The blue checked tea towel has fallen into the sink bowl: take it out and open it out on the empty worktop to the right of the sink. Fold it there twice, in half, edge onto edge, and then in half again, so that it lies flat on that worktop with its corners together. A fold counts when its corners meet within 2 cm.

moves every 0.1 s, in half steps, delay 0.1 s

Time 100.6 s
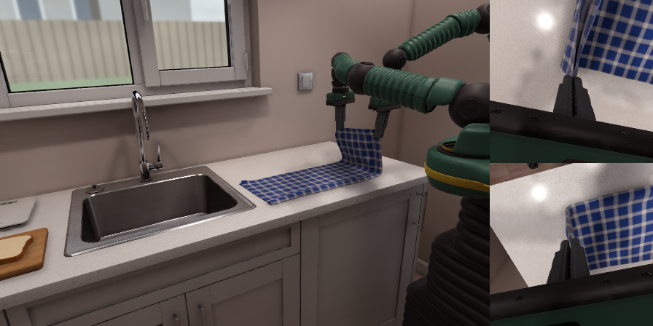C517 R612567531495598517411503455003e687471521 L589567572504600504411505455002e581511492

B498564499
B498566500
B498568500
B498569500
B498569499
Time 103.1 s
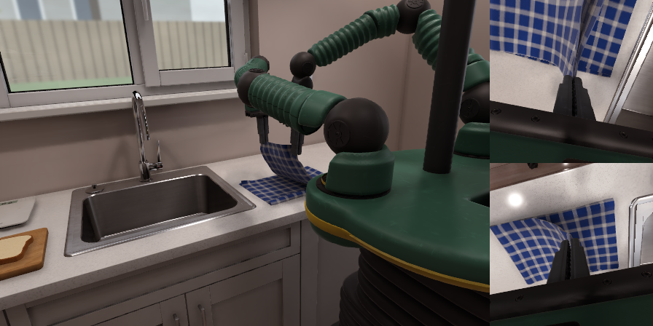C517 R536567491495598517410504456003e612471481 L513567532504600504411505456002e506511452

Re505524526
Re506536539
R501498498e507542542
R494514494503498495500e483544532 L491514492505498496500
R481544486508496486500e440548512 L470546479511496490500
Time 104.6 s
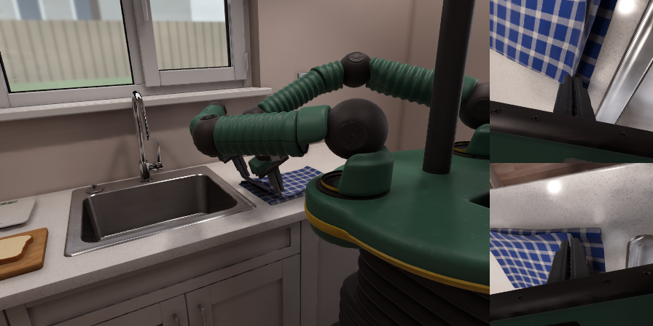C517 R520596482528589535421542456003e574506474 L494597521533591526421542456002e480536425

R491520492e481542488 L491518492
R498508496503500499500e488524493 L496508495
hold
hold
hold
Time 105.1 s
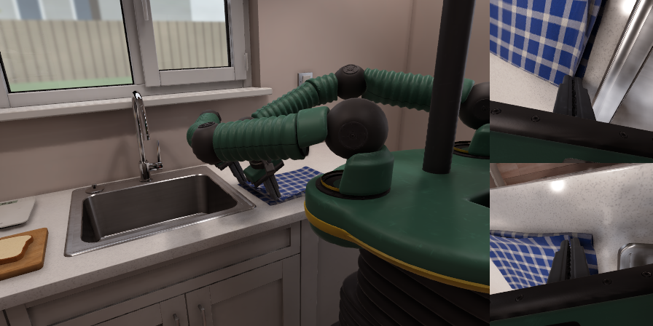C517 R519599481529588537422544456003e571512472 L492600520535590527421544456002e480538424

hold
hold
R503498499500500500517 L503496499500500500517
hold
hold
hold
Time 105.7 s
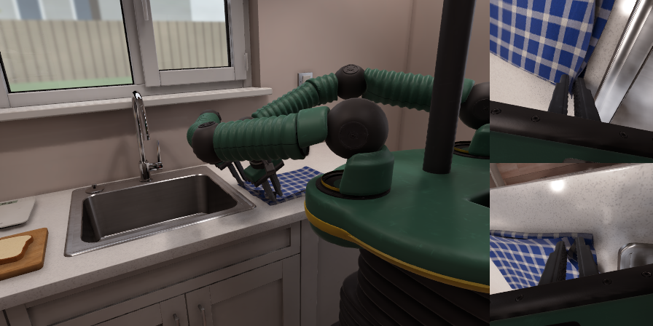C517 R519599481529588537422544456020e571512472 L492600520535590527421544456019e480538424

R496496495497500505500 L494498494497500505500
R482496487492500514500 L481496486493500512500
R472486480490500520504 L472486480490500520505
R470472479489500521500 L472472480489498521500
R474448481488500523515 L474446481488500523511
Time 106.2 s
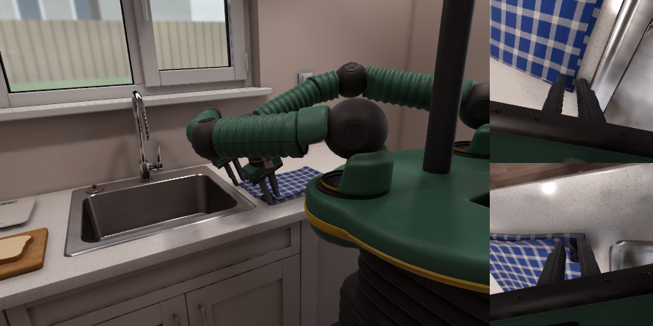C517 R514597478521593532418534454024e573508474 L487599517526594523418534454024e479532424

R476420485487500525500 L477418484487500525500e508442521
R485424491488500519500 L486424489488500519500e511450516
R494456494494500510500 L496458495494500510500e509472512
Le505492508
R501498498 L501496498
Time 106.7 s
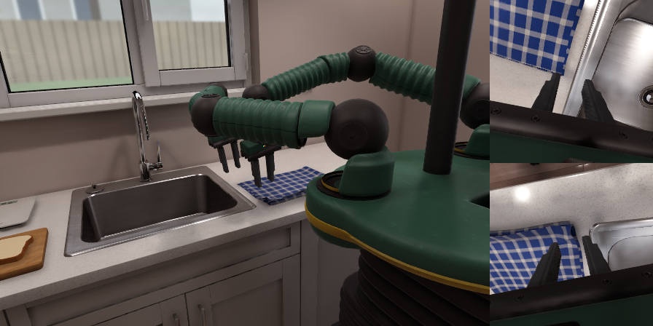C517 R510583475506597524414517452036e579500478 L483585515511598515414517452036e480522427

hold
R510496499497500501508 L503494495500500500508
R538478503494502506500e538480530 L507476478499502506500
R570458506489504510517e574458551 L510458461494504513509
R588446505486506510500e596448555 L513448452493504515500
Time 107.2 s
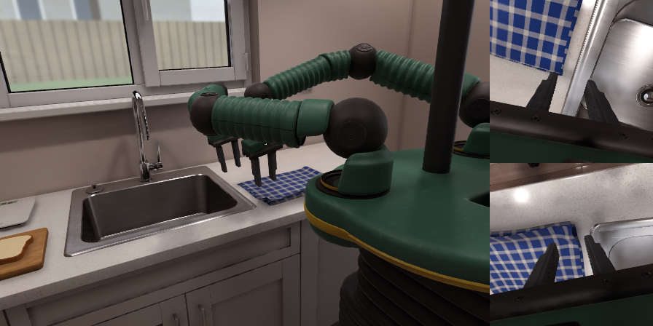C517 R514582476504598521413514452050e588495484 L482583512509599514413514452050e479519424

R593446506486506510508e603448547 L516446448493504515508
R592452508488504509500e605456539 L515450446494504513500
R592458510489504507506e606462530 L515456441493504512506
R595466514491502504500e604470522 L521466435
R597476518493502500506e601476516 L528474428496500502506
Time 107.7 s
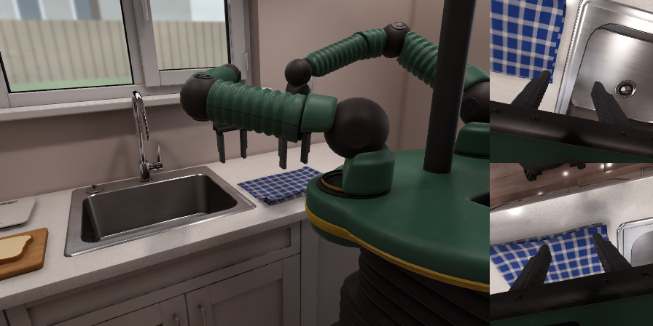C517 R537570478496599511411501455067e616483493 L486571498497600508411501455066e476510414

R601484520494502499500e597482511 L533482424497500501500
R602486521497500498506e598486505 L535484421497500501506
R604488522497500498500e599492500 L535486421497500498500
R604488522497500498506e600498494 L538486420497500498506
R604488522498500496500e601502490 L538486420497500498500
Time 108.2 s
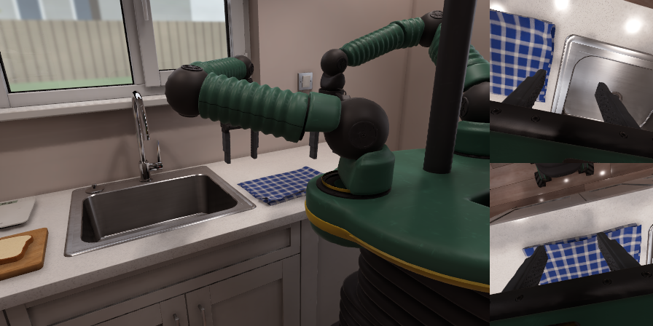C517 R562566484495600507411499455084e643479494 L494567479496600507411500455084e473507398

R604490522498500496506e599506484 L538486420497500498506
R604490522496502495500e603510479 L537484422497500498500
R595490521e593514475 L534486427
R563492513 L522492453497500498500
L510496480
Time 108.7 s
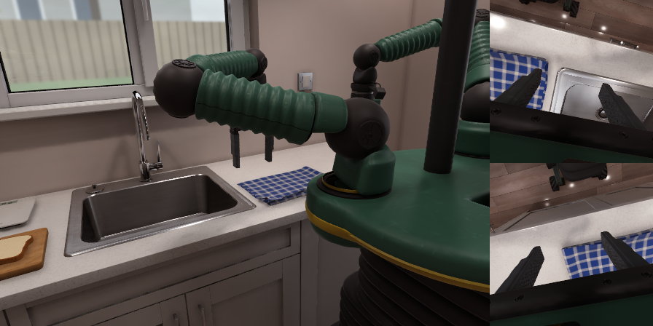C517 R587564490497600505410500455091e666481488 L503564459496600506411499455090e473505385

R503498502
R499498502498500499500
hold
hold
hold
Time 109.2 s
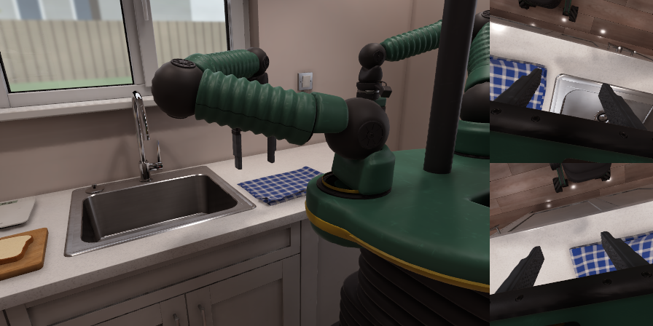C517 R588564490498600504411500455091e667482488 L503564458497600504411500455090e473505385

hold
R501498498 L501496498
hold
hold
L503496499
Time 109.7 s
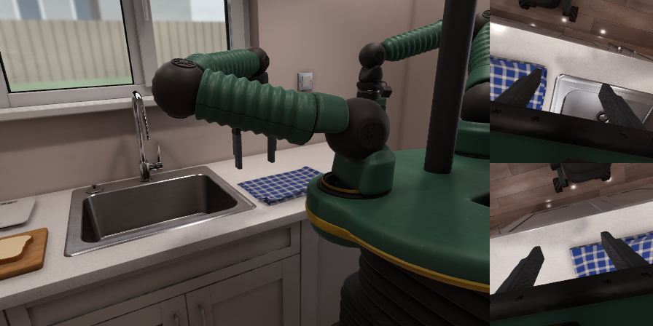C517 R588564490498600504411500455091e666482488 L503564458497600504411500455090e473505385

hold
hold
hold
hold
hold
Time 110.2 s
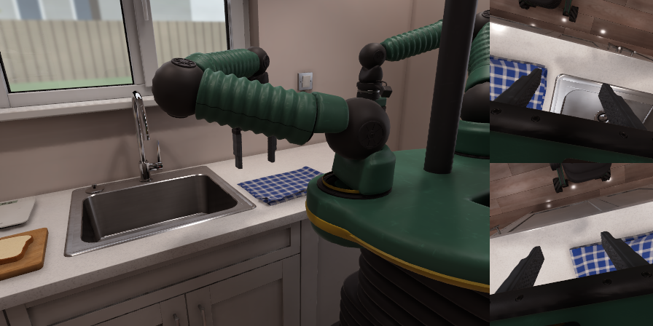C517 R588564490498600504411500455091e666482488 L503564458497600504411500455090e473505385

hold
hold
hold
hold
hold
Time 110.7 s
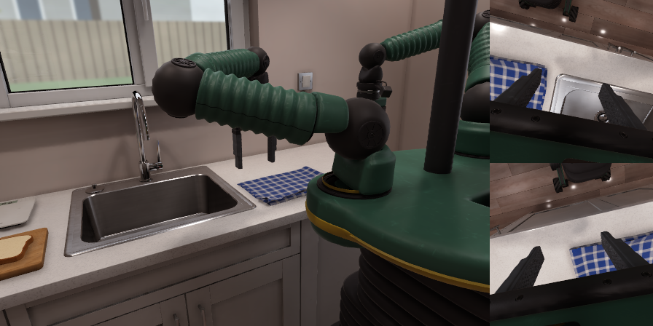C517 R588564490498600504411500455091e666482488 L503564458497600504411500455090e473505385

done
